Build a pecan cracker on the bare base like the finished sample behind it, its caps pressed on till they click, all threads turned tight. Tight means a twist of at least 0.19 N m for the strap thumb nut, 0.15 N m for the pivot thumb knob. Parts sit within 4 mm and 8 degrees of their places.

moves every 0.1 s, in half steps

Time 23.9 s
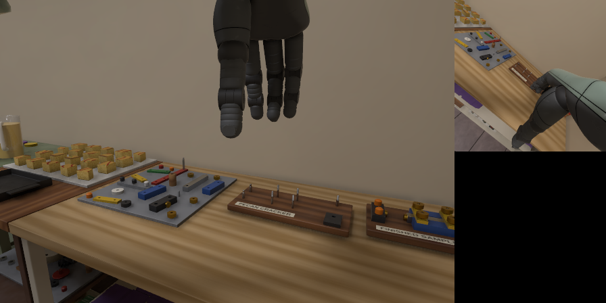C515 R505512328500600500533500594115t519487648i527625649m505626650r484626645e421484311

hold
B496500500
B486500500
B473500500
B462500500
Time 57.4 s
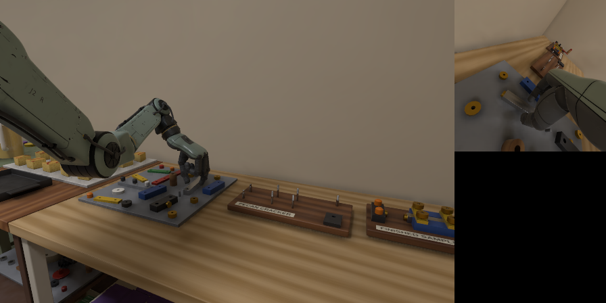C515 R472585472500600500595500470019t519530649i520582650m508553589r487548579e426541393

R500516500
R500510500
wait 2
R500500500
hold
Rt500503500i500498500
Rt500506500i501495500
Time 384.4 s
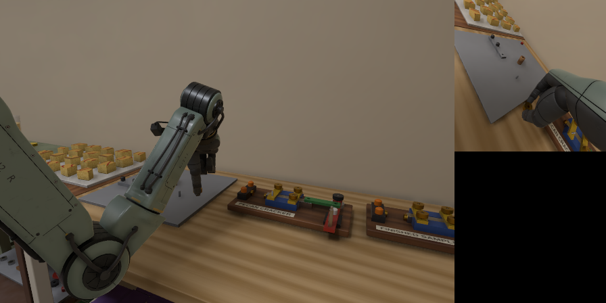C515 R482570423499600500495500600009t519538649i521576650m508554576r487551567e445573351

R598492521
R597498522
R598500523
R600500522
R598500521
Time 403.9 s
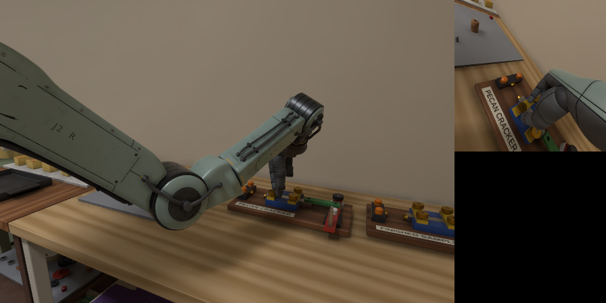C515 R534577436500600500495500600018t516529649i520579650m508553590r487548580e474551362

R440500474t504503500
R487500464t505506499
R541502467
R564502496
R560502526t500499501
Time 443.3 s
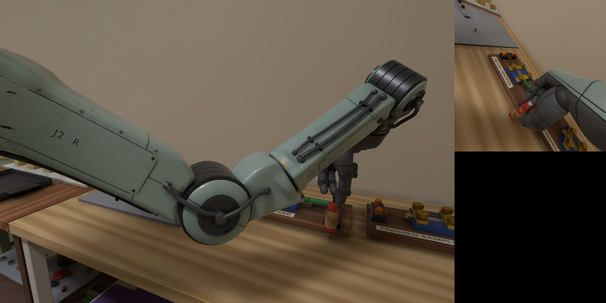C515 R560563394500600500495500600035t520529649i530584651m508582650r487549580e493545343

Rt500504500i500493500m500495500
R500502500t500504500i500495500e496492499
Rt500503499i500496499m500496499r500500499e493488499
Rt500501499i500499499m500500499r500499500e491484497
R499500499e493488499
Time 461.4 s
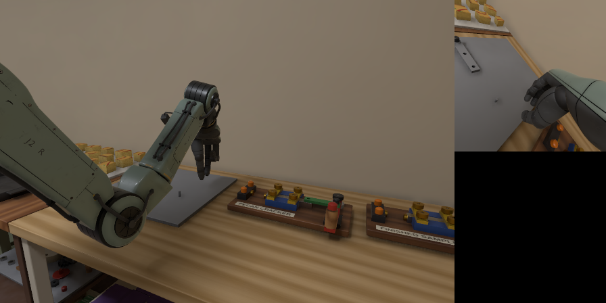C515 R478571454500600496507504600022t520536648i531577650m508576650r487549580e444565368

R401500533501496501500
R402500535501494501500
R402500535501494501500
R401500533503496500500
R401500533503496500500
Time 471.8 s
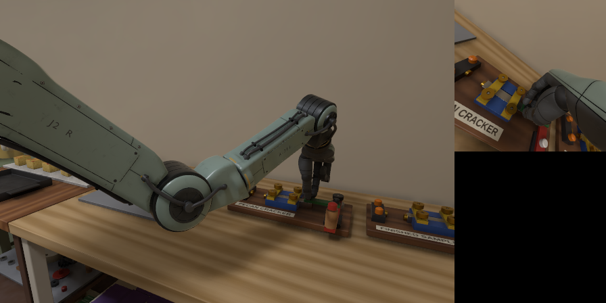C515 R557577428500600500545500589006t520543648i531566650m507568650r487551568e478549358

hold
hold
Rt500504499i499498499m500497499
Rt499500500i500499500m500499500
Rt500499500i500501500m500501500
Ri500501500
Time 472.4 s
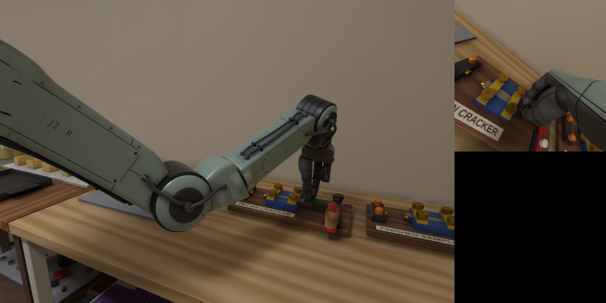C515 R557577428500600500545500589008t519541648i531567650m507569650r487551568e477549358

Rt500499500i500502500m500501500
Rm500502500
Rt500495500i500505500m500506500r500500501
Ri500507500r500498505
Rt500497500r500499506
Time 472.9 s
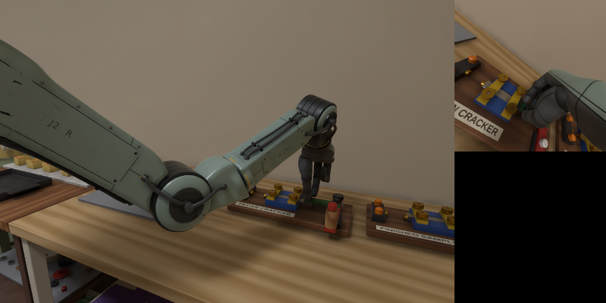C515 R557577428500600500545500589019t519536648i531574650m508575650r487550571e477549358

Rr500499507
Rt500501500m501500500r500499506
Rr500499505
Rr500499503
hold
hold
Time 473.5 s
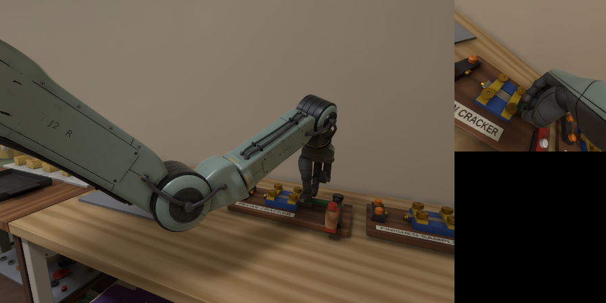C515 R557577428500600500545500589020t519537648i531576650m508575650r487548579e478549358

R500492500t500496500i499503500m500504500
R500484500t500494500i499506500m500506500
R499474501
R496468504500498500500t500497500i500503500
R492472514500490500500
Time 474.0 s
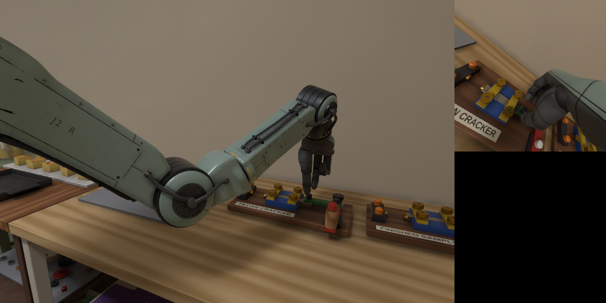C515 R556571428500600500544500590031t519531648i530581650m509581650r487548579e479548359

R490480526500482500500
R484490535499474501500
R482496540500470500500
R484502535500476500500
R489504523500484500500
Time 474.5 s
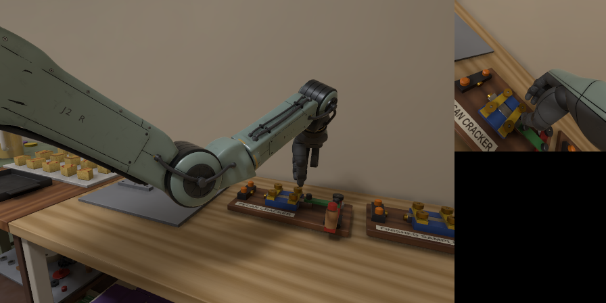C515 R552570437500600499523501597032t519531648i530582650m509581650r487548579e482542364

R495506512501490501500
R499508504
R500510500
R500508500
R500504500
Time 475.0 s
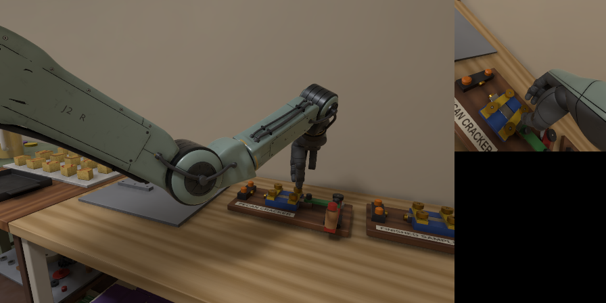C515 R552572439499600500520500598032t519531648i530582650m509581650r487548579e482541364

hold
hold
hold
R499506499
R499514499
R500518500
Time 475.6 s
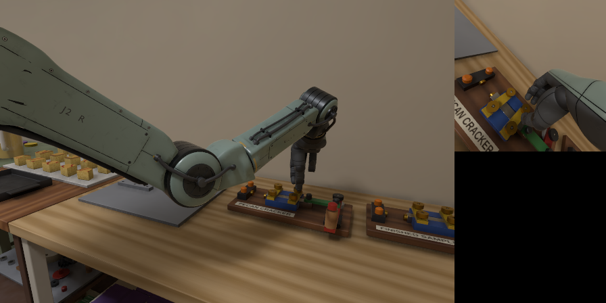C515 R552574438500600500520500598032t519531648i530582650m509581650r487548579e482542364

R500518500
R500514500
R500510500
hold
hold
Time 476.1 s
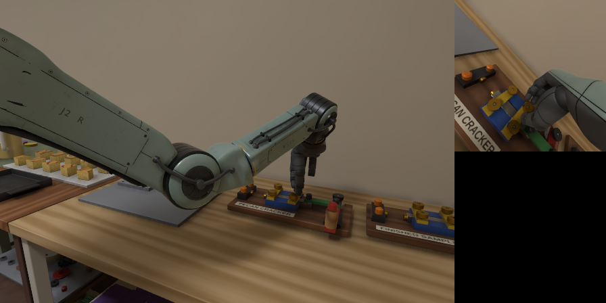C515 R552577438500600500520500598032t519531648i530582650m509581650r487548579e481543364

hold
Rt500504500i500496500m500496500
Rt500505500i500495500m500494500
Rt500505500i500495500m500494500
Rt500504500i500495500m500494499
Rt500503500i500495500m500494499
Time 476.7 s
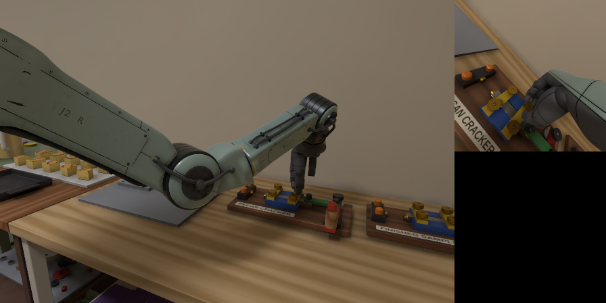C515 R552577438500600500520500598019t519536649i531575650m509574650r487548579e481543364

Rt500501500i500495500m500499500
Ri500499500m500499500
Rt501512497i499495498m499494497r500500499
Rt502521493i499491496m499490495r500500496
Rt502521493i499490496m499490495
R500500500m499490496r500500496
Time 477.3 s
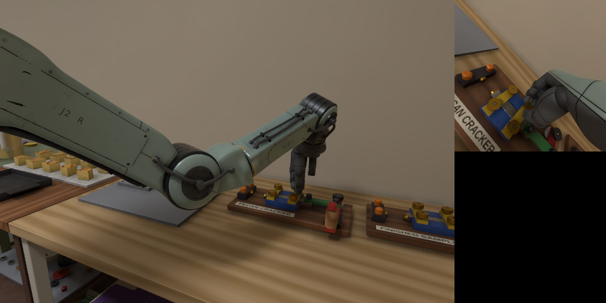C515 R552577438499600500520500598014t519539648i531572649m508572649r487548576e481543363

Ri498491497r500500497
Rr500500497
Rm500490496r500501497
hold
R500500500500506500500r500501497
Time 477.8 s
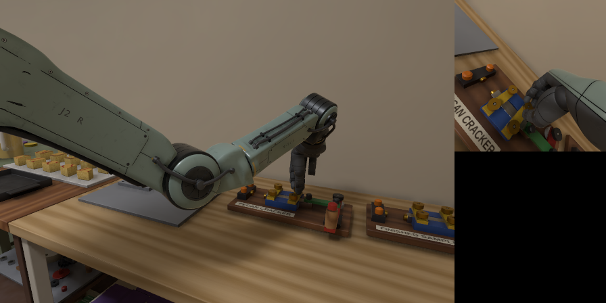C515 R552577438499600500520500598014t519539648i531572649m508572649r487549571e481543363

R500500500500514500500
R499498501501524499500r500501497
R500498500501532499500t503521493i498490497m500489496
R500500500500534500500t504524492i498489497m500488495r500502499
R501500501499536499500t505527490i497488496m499486494
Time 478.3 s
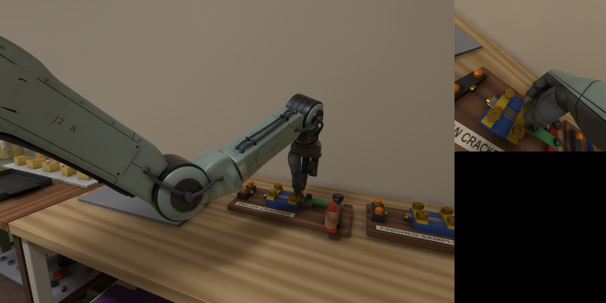C515 R552577438500600501545500589014t517539648i531571650m508572650r487551568e476548363

R500500500499536499500t506528489i497487495m499485493
R500500500500536500500
R501500501500538500500t507528489
R500500500500538500500
R501500499500536500500
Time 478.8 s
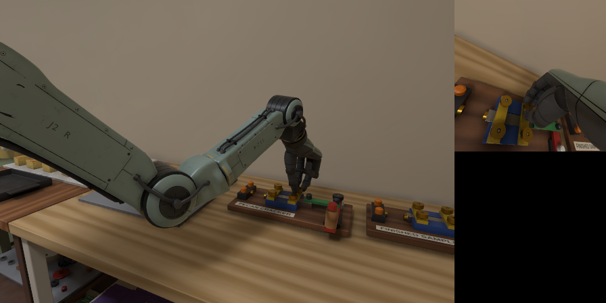C515 R552577439500600501573499568013t516540648i531570649m509573650r487552568e470552365

R501500499497536500500t509528490
R501500499497536500500
R501500499500538500500
R501500499500538500500t511528489
R501500499499536499500
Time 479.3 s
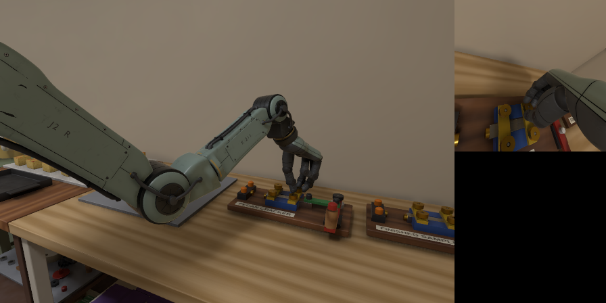C515 R552577439500600500592500540014t515539648i531570649m509573650r487552568e467552368

R501500499499536499500
R501500499500538500500
R500500497499538501500t514529489m498483492
R500500497499538501500
R499500501500536500500
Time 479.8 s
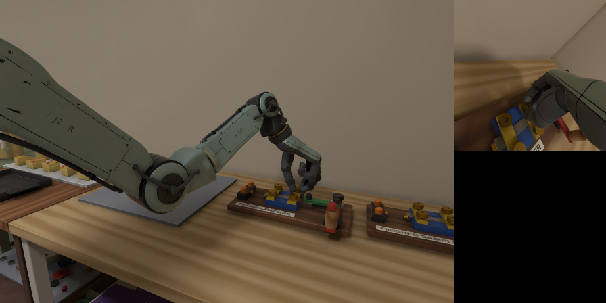C515 R552577438500600500600500506012t515540648i531572650m507568648r487552568e465550373

R499500504499532499500t514529489i496484494m500491495
R499500504499526499500
R500500503500520500500
R500500503500514500500
Rt516529489
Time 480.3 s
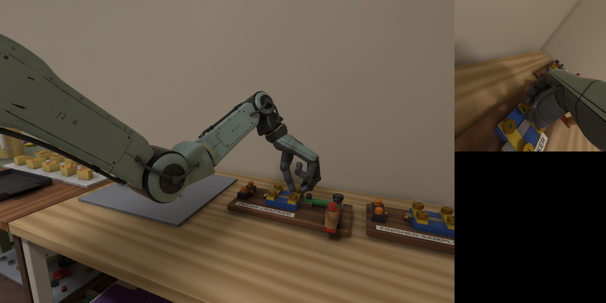C515 R552577438501600500599499487013t516539648i531572650m508570649r487552568e465547377

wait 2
Rt504515495i498492497m500494497
Rt498500500i500499500m500499500
Rt498500500i500501500m500501500
Rt499500500
Rt500500499i500501500m500501500
Rt500499500i500501500m500501500
Rt500496500i500505500m500505500r500500501
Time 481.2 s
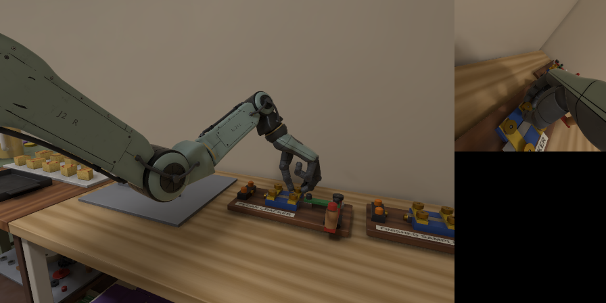C515 R552577438501600500599499487019t519536648i531575650m507573649r487552568e465546378

Rt501492500i499509499m500510500r500498505
Rt501494500i499507499m501509500r500497508
Rt500497500i500503500m501505501r500497508
Rm500501501r500499506
hold
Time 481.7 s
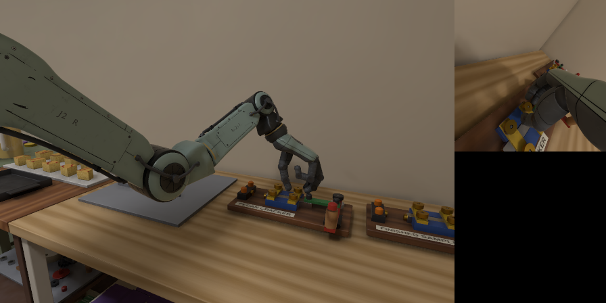C515 R552577439501600500599499487034t519530648i531582650m508582650r487548578e465546378

Rt500501500r500500502
hold
Rr500500501
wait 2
R500494500
R500484500
R500474500
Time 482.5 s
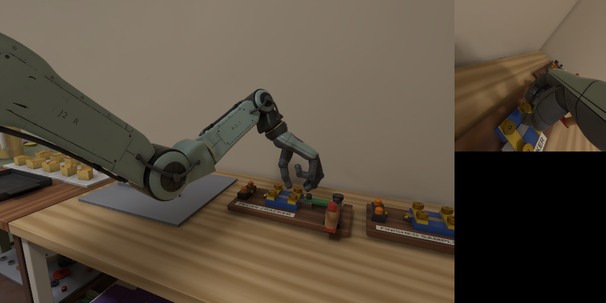C515 R552574439501600500599499487033t519531648i531582650m508582650r487549580e465546378

R500472500499498501500
R500476500499488501500
R500482500500478500500
R500490500501464501500
R499496499501452501500
